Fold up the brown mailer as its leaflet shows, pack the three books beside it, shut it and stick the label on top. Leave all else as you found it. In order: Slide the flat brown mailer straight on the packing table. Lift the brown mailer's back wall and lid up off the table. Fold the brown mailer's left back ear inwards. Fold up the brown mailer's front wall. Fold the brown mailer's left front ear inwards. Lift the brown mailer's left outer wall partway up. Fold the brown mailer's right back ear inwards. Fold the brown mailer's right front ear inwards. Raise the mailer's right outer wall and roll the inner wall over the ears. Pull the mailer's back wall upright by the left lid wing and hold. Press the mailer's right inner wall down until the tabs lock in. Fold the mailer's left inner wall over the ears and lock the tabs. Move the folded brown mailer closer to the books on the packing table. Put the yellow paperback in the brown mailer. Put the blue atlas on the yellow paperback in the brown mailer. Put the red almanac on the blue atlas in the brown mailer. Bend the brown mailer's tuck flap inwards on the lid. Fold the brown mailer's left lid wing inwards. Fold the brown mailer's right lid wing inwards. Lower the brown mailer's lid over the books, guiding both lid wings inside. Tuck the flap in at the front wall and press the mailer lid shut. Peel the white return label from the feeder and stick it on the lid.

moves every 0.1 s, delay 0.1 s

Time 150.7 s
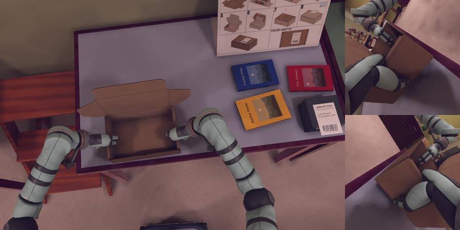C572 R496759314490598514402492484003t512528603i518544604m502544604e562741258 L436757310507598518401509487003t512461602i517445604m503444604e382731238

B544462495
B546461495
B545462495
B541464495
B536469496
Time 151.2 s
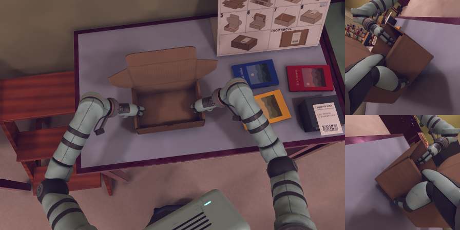C572 R519759340490598514401492486003t512528603i518544604m502544604e582741282 L459758337507598517401509489003t512461602i517445604m503444604e402731265

B529476497
B520483498
B510492499
hold
hold
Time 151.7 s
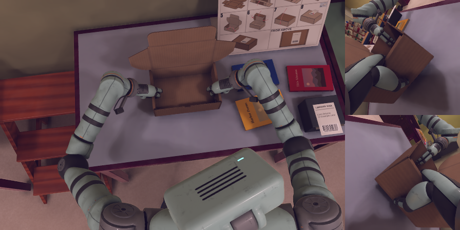C572 R532760355489598514401491487003t512528603i518544604m502544604e595741295 L472758352507598517401509490003t512461602i517445604m503444604e414731280

hold
hold
hold
hold
hold
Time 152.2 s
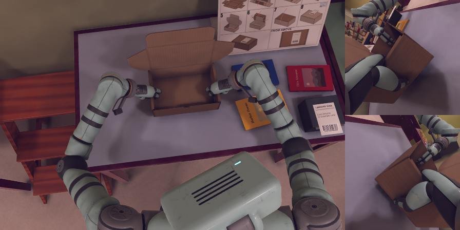C572 R531759354490598514401492487003t512528603i518544604m502544604e594741295 L471758351507598517401509490003t512461602i517445604m503444604e414731280

hold
hold
R499512495 L499512495
R497524493 L498523491500499500500
R498520494 L498520493
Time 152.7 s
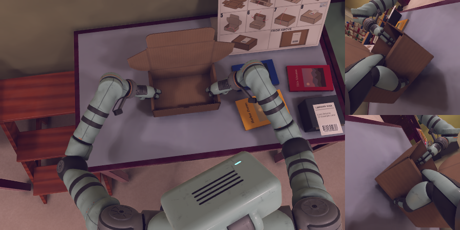C572 R531762354490598514401492487003t512528603i518544604m502544604e594742294 L471760350507598517401509490003t512461602i517445604m503444604e414732279

R500512496 L500513497
R500505498 L501506498
R500500499500499500500 Lt504475485m501507497
hold
Rt503532482i498481489m502491495
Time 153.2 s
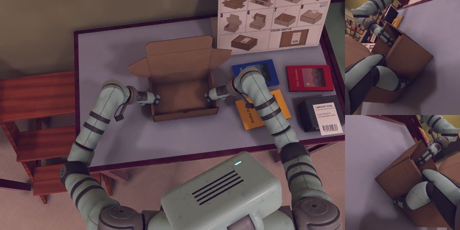C572 R530768352490599514401492486003t512528603i518544604m502544604e593745292 L470767349507598517401509489003t512461602i517445604m503444604e414736276

Rt501526489i498485493m501493497 Lt503480490i499514495m500505498
Rt500509497i499495498m500498499 Lt501493497i500505498m500502499
Rt500499500i500501500m499500500 L500499500t500501500i500499500m500499500
Rt500499500m499501500 L500499500t500501500m500499500
Rt500499500i500502500m500502500 Lt500502500i500498500m500498500
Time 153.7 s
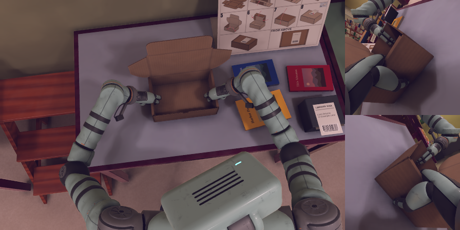C572 R530768352490599514401492486005t512527604i518545605m503545605e593745292 L470767349507598517401509489005t512462603i517444604m504443604e414736276

Rt500499500i500502500m500503500 Lt500502500i500498500m500498500
Rt500496500i500507500m500507500 Lt500508500i500494500m500494500
Rt500489500i500513500m500513500 Lt500521501i500488501m500488501
Rt500484500i500518500m500514500 Lt500525501i500484501m500483501
Rt500483500i500520500m501516500 Lt500526501i500481500m500481501
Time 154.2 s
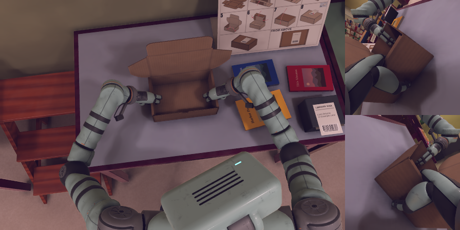C572 R530768352490599514401492486018t512521604i518552605m502552605e593745292 L470767349507598517401509489021t512471603i517437605m504437604e414736276

Rt500483501i500520501m501518501 Lt500523500i500481499m500481500
Rt500483500i500519500m501520500 Lt500521500i500485499m500485500
Rt501484499i500518499m500522500 Lt500517499
Rt501489498i500513498
Ri500507499m500509500
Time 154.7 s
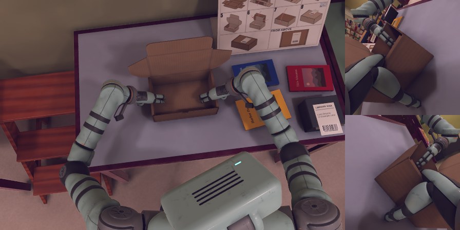C572 R530768352490599514401492486073t512496604i518582605m503580606e593745292 L470767349507598517401509489080t512506604i518411604m504411605e414736276

hold
hold
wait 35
R501498499 L501498499
hold
R501496500 L500496499
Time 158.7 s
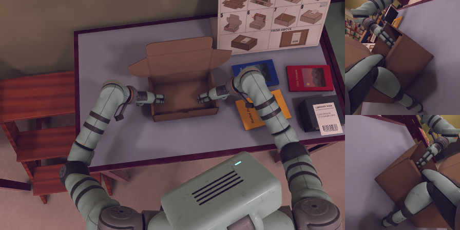C572 R530768352490599514401492486080t513490603i518589604m503589606e593745292 L470767349507598517401509489080t512510603i517412605m504410605e414736276

R501484499 L500484499
R500471499 L501471499
R500465499 L501466499
R501465499e502487512 L500467499
R503467500500502500500 L500468498500499500500
